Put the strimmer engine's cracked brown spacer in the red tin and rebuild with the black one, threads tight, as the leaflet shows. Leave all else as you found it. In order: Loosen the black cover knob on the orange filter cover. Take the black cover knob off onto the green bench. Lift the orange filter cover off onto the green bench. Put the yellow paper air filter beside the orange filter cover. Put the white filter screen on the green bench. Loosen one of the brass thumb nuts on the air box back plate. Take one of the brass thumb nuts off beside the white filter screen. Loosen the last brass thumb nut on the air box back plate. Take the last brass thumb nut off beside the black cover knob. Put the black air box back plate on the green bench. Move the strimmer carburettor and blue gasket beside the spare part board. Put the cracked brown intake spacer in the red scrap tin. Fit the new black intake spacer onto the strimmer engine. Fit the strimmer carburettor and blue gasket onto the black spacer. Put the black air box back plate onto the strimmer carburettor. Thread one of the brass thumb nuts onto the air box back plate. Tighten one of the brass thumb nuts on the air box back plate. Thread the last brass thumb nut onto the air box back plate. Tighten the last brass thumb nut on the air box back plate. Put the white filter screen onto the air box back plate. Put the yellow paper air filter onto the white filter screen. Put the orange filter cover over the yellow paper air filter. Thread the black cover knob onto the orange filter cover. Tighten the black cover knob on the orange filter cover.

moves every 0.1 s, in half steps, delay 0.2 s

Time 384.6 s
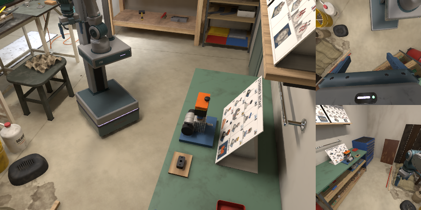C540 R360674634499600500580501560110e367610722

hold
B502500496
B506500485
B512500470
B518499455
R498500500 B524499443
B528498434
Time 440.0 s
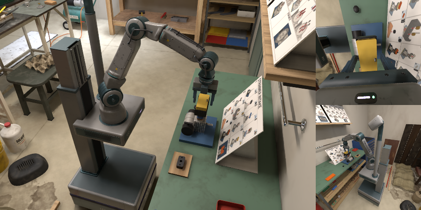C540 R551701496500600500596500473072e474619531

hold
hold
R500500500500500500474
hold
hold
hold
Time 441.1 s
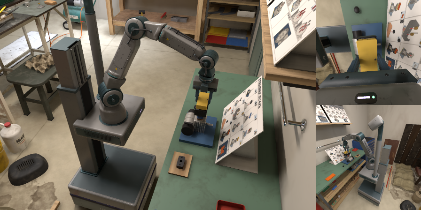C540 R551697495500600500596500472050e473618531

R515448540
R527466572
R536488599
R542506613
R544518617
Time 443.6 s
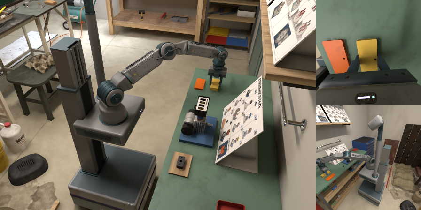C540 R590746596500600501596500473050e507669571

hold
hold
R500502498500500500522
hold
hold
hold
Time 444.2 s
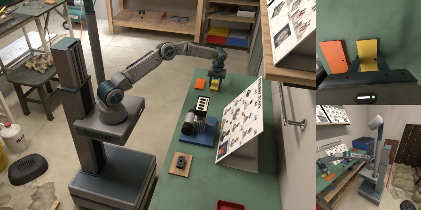C540 R589747596500600500596500473052e506669572

R500486500
R500466500
R500436498
R500406496e492474492
R492394478
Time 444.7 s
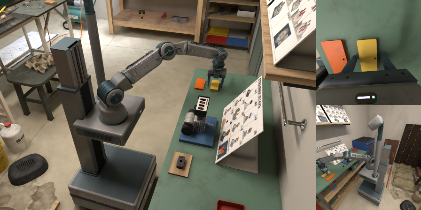C540 R590744596500600500596500473072e506668571

R479400448
R467416417
R464432403
R462440397
R460442395
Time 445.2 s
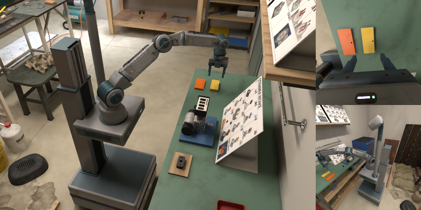C540 R586720586501600501596499473072e500653567

R460442393
R460442395
R462442395
R462442395e463456459
R462442395
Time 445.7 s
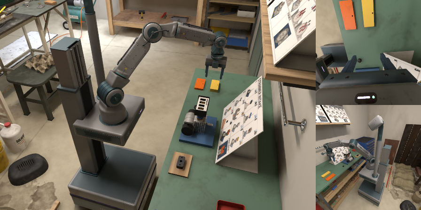C540 R574703556501600501596500473072e485630552

R460444397
R460448391
R460458389
R458470387
R458480385
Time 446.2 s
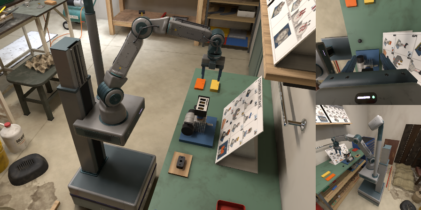C540 R565689531501600501596500473072e477622542

R458494387
R462506395
R469516419
R485526456
R494524486
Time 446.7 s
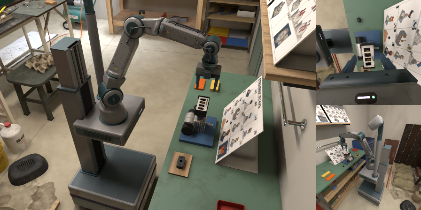C540 R554685501500600501596500472072e471617531

R500514498
hold
hold
hold
hold
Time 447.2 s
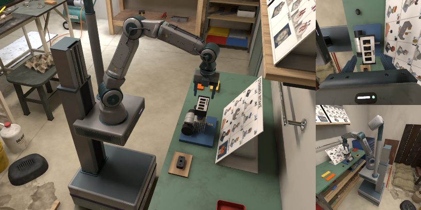C540 R551690495500600500596500472072e471617530

R500516500
R500534500
R500548500
R498552500e514508510
R498544498
R500528500
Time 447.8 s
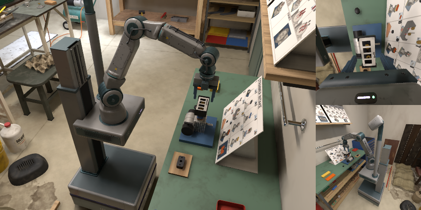C540 R551697495500600500596500473072e473618531

R500512500
hold
hold
hold
R500500500500500500474
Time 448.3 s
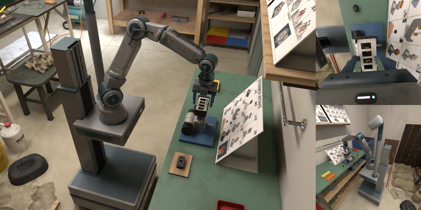C540 R551702495500600500596500472072e475619531

hold
hold
hold
R500496500
R500482500500500500495
R500464498
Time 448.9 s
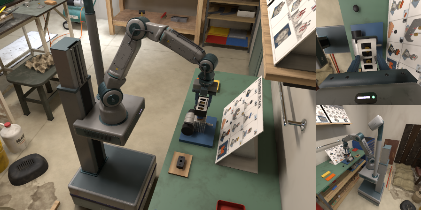C540 R551702495500600500596500472050e475619531

R500448498
R502440502
R508438518
R517446540
R531468575
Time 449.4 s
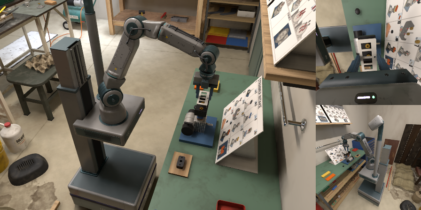C540 R552689497500600500596500472050e471617531

R542492599
R548510611
R546522611
R542542605
R540560597e535530549
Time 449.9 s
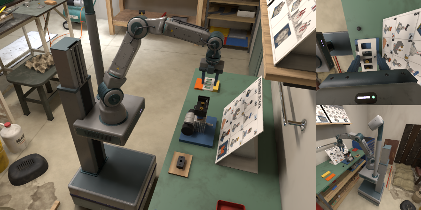C540 R563687521500600500596500472050e476621539

R538572591
R536578587
R535580583
R535582583
R533586581
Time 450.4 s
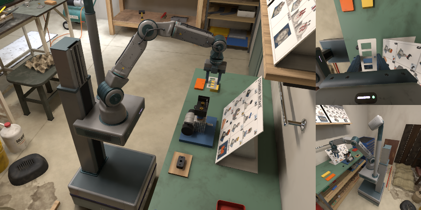C540 R573706546500600500596500473050e486630551

R531590575
R523598554
R513606532
R506604512
R502590502
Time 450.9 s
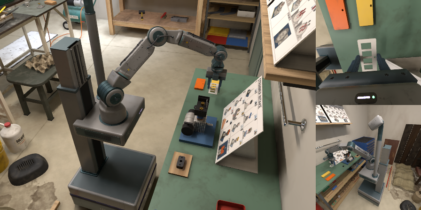C540 R580728562500600500596500473050e495641559

R500564500
R500538500
R500516500
hold
hold
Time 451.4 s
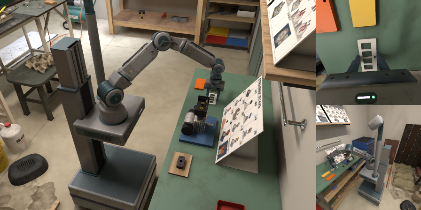C540 R580747563500600500596500473050e500650562

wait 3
R500502500
R500506500
R500508500
R498506500
R500500500
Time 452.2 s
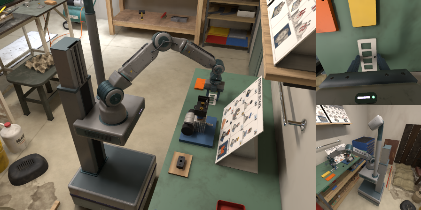C540 R580748563500600500596500473050e500650562

hold
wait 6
R500498498
hold
hold
hold
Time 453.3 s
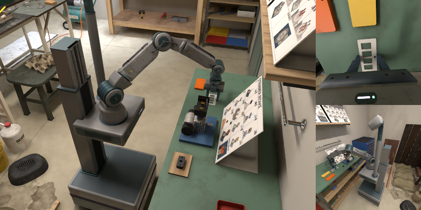C540 R580748562500600500596500473050e500650562

R498500500500502500522
hold
R500500500500500500500
hold
R500496500
R500478500
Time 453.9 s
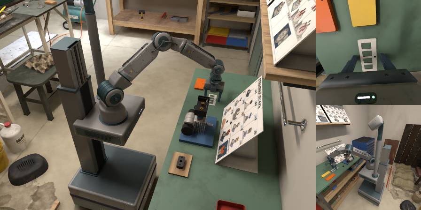C540 R580748562500600500596500472072e500650562

R500456500500502500500
R498426500500512500500
R498402496500522500500
R490392476500530500500
R483396454500534502500
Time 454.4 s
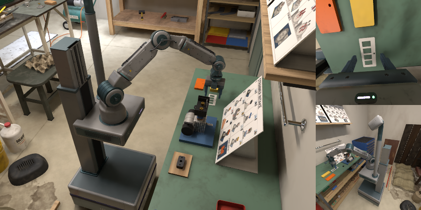C540 R580739562500600500595500469072e498646561

R475404436500536502500
R469414425500536500500
R465418421500536500500
R467418421500534502500
R467418421500534502500
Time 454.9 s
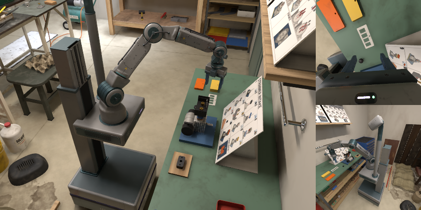C540 R575712550501600501581500442072e488634555

R467422417498536502500
R464428413498536500500
R462440407500536500500e473476471
R458458399500536502500
R458476395500536502500
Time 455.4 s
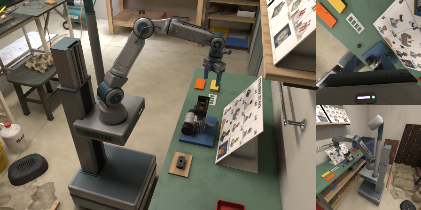C540 R566691528501600500558500418072e479624546

R456488391500536502500
R456496393500536500500
R462508407498532500500
R469518425498528502500
R481522454498522502500
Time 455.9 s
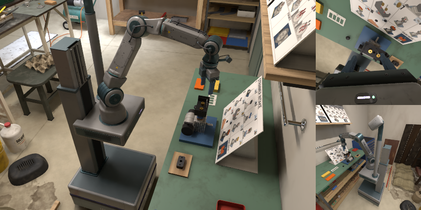C540 R554685501500600501528501404072e474620537

R492524480500514500500
R498516496
R500506500500502500500
hold
hold
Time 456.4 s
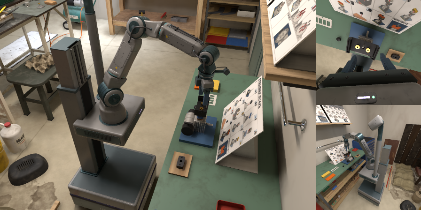C540 R549690490500600500511500401072e475620535

R500500500500500500460
R500500500500500500460
R500500500500500500460
hold
hold
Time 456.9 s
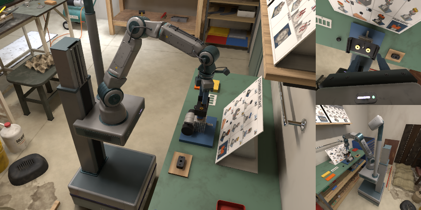C540 R549690490500600500511500401035e475620535

hold
R500520500
R500544500
R500562502
R498568502
R498554500
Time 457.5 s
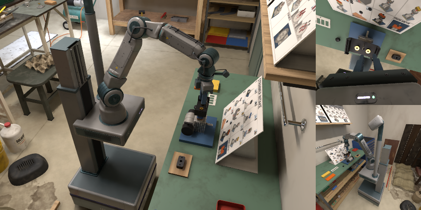C540 R549694490500600500511500401025e476620536

R500536498
R500516500
hold
R500500500
hold
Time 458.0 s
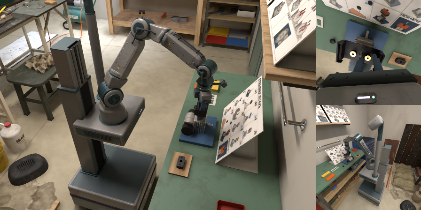C540 R549706490500600500511500401025e479622537

R500500500500498500482
hold
hold
hold
R500500498500496500500
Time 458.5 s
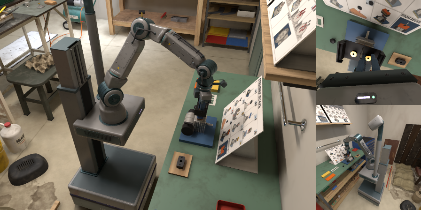C540 R549707490500600500511500401016e479622537

R500500498500468500500
R500500498500434498500
R500500498500404498500
R502498498500388498500
R502498498500384498500
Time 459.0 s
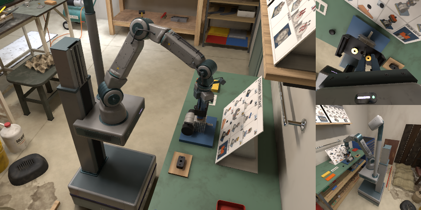C540 R549707490500600500543500410015e478621535

R502498498500382498500
R502498500500382498500e492494482
R502498500500382498500
R502498500500382498500
R502498500500382498500
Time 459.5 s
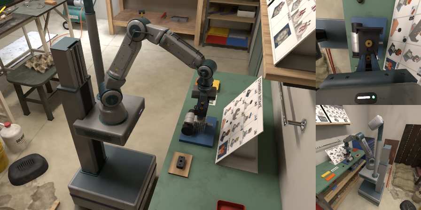C540 R550707490500600500600500494015e475619528

R502498502500382498500
R502498502500382498500
R502498502502382498500
R500498502502382500500
R500498502500382498500
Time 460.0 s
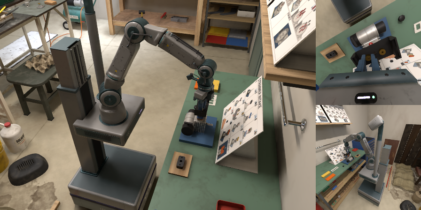C540 R550707490500600500542500591015e473618521

R500498502500382498500
R500498502502380500500
R498498502502380500500
R498498502500382500500
R498498502500382500500
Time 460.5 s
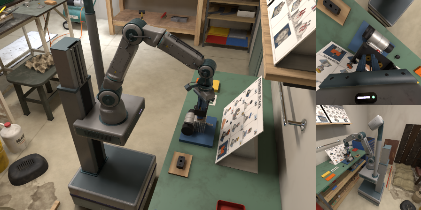C540 R550707490500600500439500579015e471617517

R498498502502382500500e496498492
R498498502502382500500
R498498500500382500500
R498498500502382500500
R498498500502382500500
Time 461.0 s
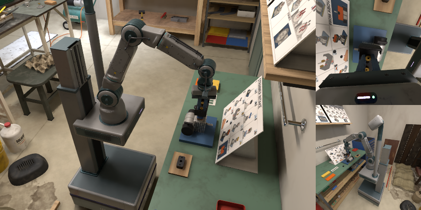C540 R550707490500600500400500494015e471617515

R498498500502386498500
R498498498500406498500
R498498500500428500500
R498498500500446500500
R498498500500470500500e496500486
